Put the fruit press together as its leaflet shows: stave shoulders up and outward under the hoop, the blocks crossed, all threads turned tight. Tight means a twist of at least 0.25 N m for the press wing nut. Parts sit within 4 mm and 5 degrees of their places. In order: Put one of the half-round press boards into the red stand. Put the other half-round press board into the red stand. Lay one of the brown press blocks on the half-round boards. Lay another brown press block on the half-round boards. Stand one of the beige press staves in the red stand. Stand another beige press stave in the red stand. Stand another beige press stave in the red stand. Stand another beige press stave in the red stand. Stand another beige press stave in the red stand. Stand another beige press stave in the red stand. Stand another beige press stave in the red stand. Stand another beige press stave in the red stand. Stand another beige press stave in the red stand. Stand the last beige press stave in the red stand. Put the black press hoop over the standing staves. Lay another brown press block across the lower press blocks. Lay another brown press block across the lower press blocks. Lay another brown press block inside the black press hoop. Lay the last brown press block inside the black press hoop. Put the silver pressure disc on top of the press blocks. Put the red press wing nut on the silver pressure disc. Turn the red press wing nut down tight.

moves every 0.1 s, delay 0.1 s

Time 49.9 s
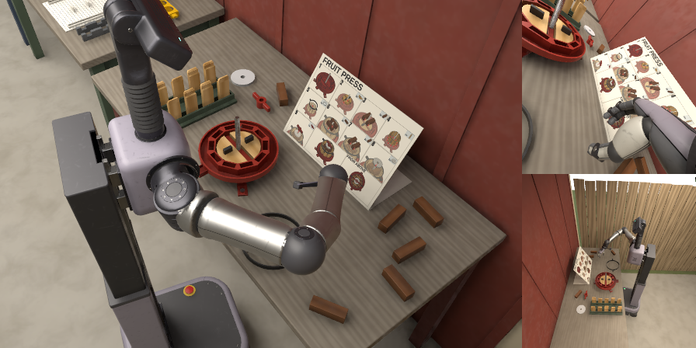C551 R550780459500600501530500595044t513511605i520568606m505567606r492534555e517712370

R543506449499519500500
R543506449500519500500
R543507449500519500500
R543508449500519500500
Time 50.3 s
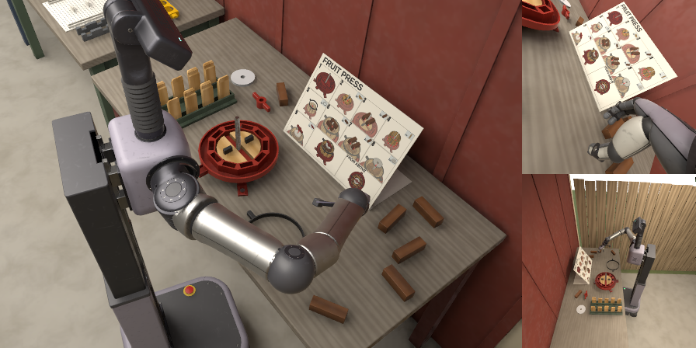C551 R563782443500600500548500588044t513511605i520568606m505567606r492534555e514713364

R543510449499519499500
R543511450499519499500e497507496
R542513449499519499500e501509500
R542515450500519500500e505511504
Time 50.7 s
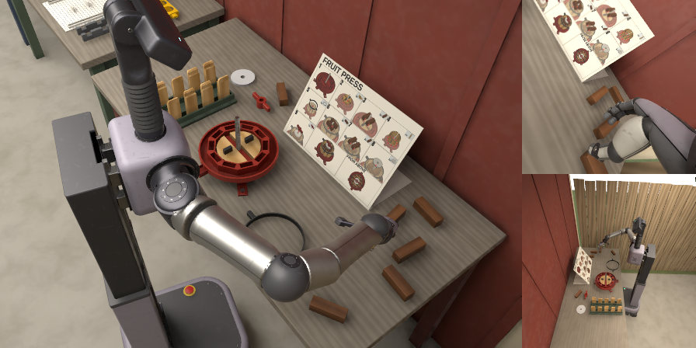C551 R581786422500600500569500572044t513511605i520568606m505567606r492534555e512716362

R540519453500519500500
R536523458499517499500
R526525470499513499500
R515524482499509499500
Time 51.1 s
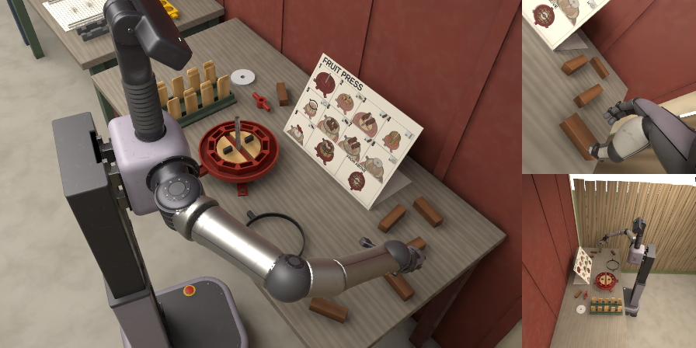C551 R593792408499600500582500557044t513511605i520568606m505567606r492534555e514718364

R505517493
hold
hold
hold
